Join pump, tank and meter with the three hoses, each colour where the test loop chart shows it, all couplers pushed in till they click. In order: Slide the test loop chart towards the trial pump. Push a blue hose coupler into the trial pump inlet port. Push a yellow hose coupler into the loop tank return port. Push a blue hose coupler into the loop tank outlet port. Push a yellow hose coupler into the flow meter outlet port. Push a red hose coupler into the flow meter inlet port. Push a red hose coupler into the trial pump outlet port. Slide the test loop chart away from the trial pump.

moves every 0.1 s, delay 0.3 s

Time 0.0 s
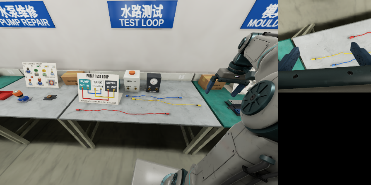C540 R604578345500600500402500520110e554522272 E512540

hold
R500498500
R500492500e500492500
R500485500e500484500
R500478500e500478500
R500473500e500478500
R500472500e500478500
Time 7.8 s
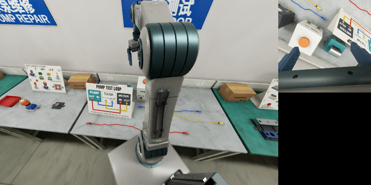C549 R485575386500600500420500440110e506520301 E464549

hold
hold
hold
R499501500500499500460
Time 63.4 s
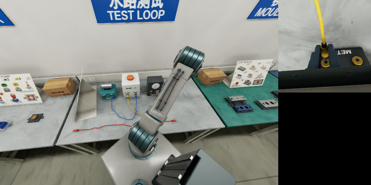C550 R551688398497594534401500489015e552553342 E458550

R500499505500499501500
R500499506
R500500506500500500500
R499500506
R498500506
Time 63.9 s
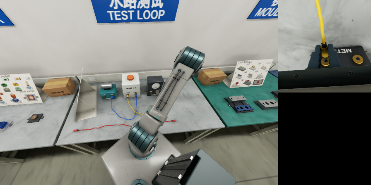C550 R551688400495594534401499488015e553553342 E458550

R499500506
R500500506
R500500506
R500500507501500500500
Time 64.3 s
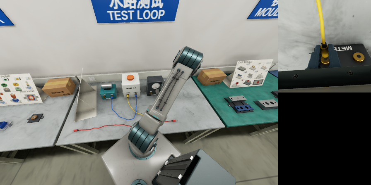C550 R551688403496594533401500489015e551554344 E458550

R500500508
R500500509
R500500507
R499500509502500500500
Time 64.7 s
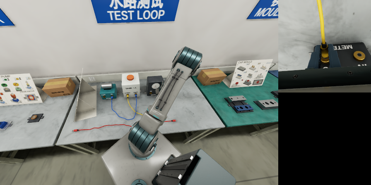C550 R551688404496594533401499489015e551554344 E458550

R499500511
R499500512
R499500513
R499500515503500499500
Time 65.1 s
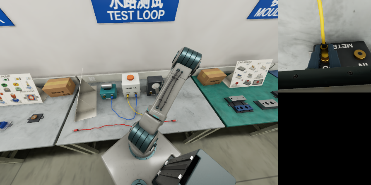C550 R550688406495594533401499489015e551555345 E458550

R499499513
R499499515
R498499517
R500501502500500500500
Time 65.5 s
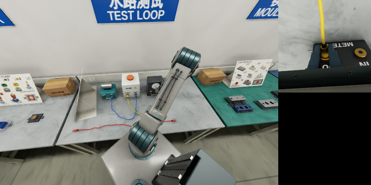C550 R550688407496594533401499489015e550555347 E458550

hold
hold
hold
hold
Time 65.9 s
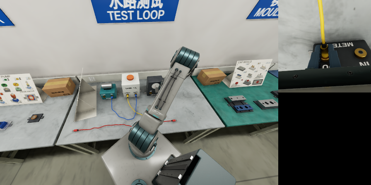C550 R551688406496595532401499489015e550555345 E458550

R499501502
R500501501
R500501498
R500501495
R500501494
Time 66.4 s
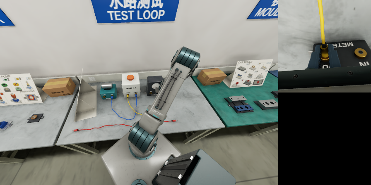C550 R551688406496595532401499489015e550555346 E458550

hold
R500501494
hold
hold
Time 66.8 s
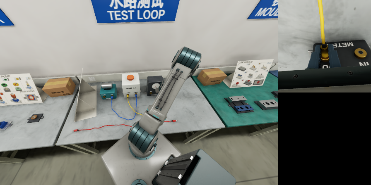C550 R551688405496594534401500489015e551555344 E458550

R500501497498500500522
R500499498
R501489495
R502478492500502500500
R504477483500507500500
R507483477500512500500
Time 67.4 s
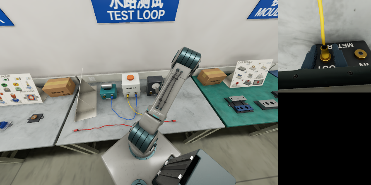C550 R551688405496594533401499489037e550553344 E458550

R510491474499516500500
R513496472499519500500
R513500472500520499500
R513502472500520499500
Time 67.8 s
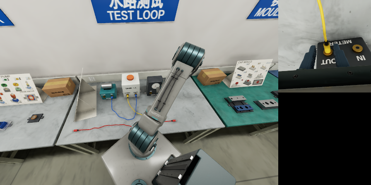C550 R553680398500594533400500501037e547545338 E458550

R513502473500520499500
R513502472499521500500
R512503472499521500500
R512503472500520500500
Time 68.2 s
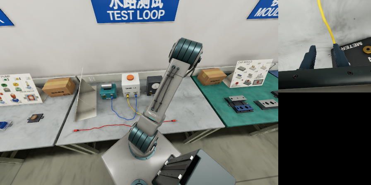C550 R558680387510595531404500528037e542542337 E458550

R513503472500520499500
R514503472500520499500
R512504472499520500500
R512504471499521500500
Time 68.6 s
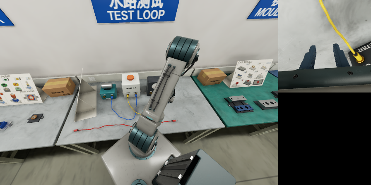C550 R564681375518595527416500555037e539541337 E458550

R512503471500521500500
R511503472500520499500
R512503471499520499500
R512503471499520500500
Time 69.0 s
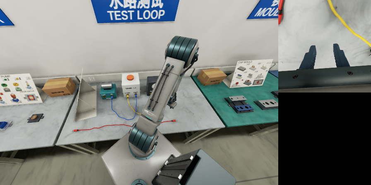C550 R569682362526595519439501579037e539541337 E458550

R511503471500520500500
R510503471500519499500
R508502473500517499500
R507501477500515499500
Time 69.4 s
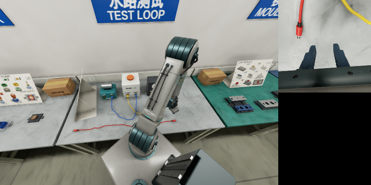C550 R574684351531595511463501593037e541541337 E458550

R505501481500512499500
R503501485500509500500
R501500492500505500500
R501500497
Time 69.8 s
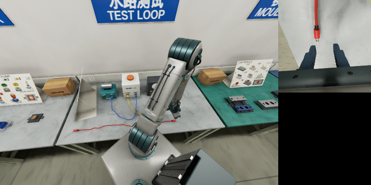C550 R577684342533594504483502598037e543542336 E458550

hold
hold
R498510500501500500500
R496520500
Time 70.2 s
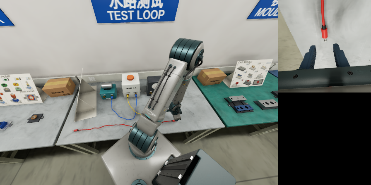C550 R578684339534594502489502599037e543542336 E458550

R496525500501501500500
R497523501
R498520500
R501517499
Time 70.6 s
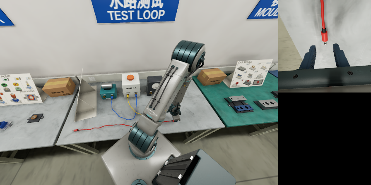C550 R577690339534594503489501599037e549548339 E458550

R502513500
R502509500
R502506500
R502503500
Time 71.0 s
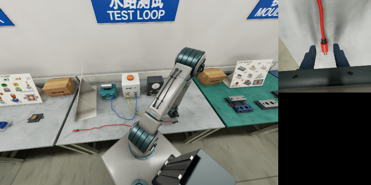C550 R576697338534594503490500599037e555555342 E458550

R501502500
R500502500
R500502500500500500464
hold
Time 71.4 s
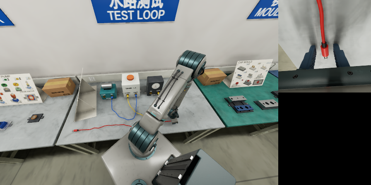C550 R577700339534594503489500599037e556556342 E458550

hold
hold
hold
hold
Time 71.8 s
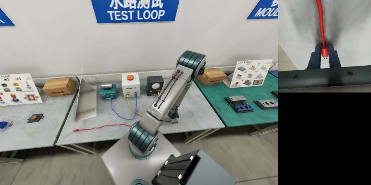C550 R577700339534594503489500599015e556556343 E458550

R498489501
R495476504500498500500
R492466512500492500500
R489467520499485500500
R487475526499481501500
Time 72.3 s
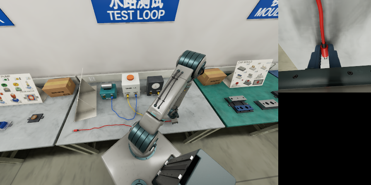C550 R577697339534594503489500599015e552552341 E458550

R484483528499480500500
R483490528500480500500
R480494527500480500500
R480497527500480500500e494497500
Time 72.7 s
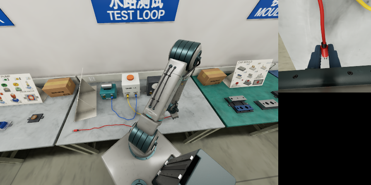C550 R572685347532594510469501595015e540542338 E458550

R479498527501480500500e495499501
R479499527501480500500e495499502
R478499527500479500500
R478499526500479500500
